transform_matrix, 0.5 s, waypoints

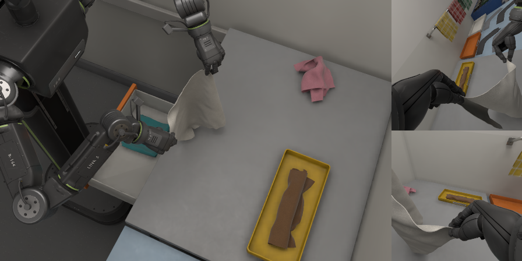R 502 -60 1087, 3 54 -84, 99 -11 -4, 0, tips 13 30 106, 20 41 105, 7 40 106, -9 36 47, -18 35 43. L 545 117 1215, 8 6 -99, -79 61 -3, 0, tips 13 -35 106, 21 -42 105, 5 -41 107, -9 -36 47, -18 -35 43. Base. Camera 806 -534 2172, -20 42 -88, 91 41 -1
right matrix: 0.118 0.993 0.029 0.502 0.837 -0.115 0.535 -0.060 0.535 -0.039 -0.844 1.087; gripper: 0.000; thumb: 0.013 0.030 0.106; index: 0.020 0.041 0.105; middle: 0.007 0.040 0.106; ring: -0.009 0.036 0.047; little: -0.018 0.035 0.043
left matrix: -0.601 -0.794 0.084 0.545 -0.793 0.606 0.059 0.117 -0.097 -0.031 -0.995 1.215; gripper: 0.000; thumb: 0.013 -0.035 0.106; index: 0.021 -0.042 0.105; middle: 0.005 -0.041 0.107; ring: -0.009 -0.036 0.047; little: -0.018 -0.035 0.043
base: 0.000 0.000 0.000

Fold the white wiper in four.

right matrix: 0.007 0.997 -0.083 0.503 0.974 0.012 0.227 -0.087 0.227 -0.082 -0.970 1.122; gripper: 0.001; thumb: 0.014 0.045 0.101; index: 0.018 0.036 0.104; middle: 0.005 0.033 0.102; little: -0.018 0.034 0.043
left matrix: -0.386 -0.923 -0.004 0.528 -0.918 0.384 0.102 0.125 -0.093 0.043 -0.995 1.193; thumb: 0.014 -0.050 0.101; index: 0.018 -0.036 0.103; middle: 0.004 -0.033 0.103
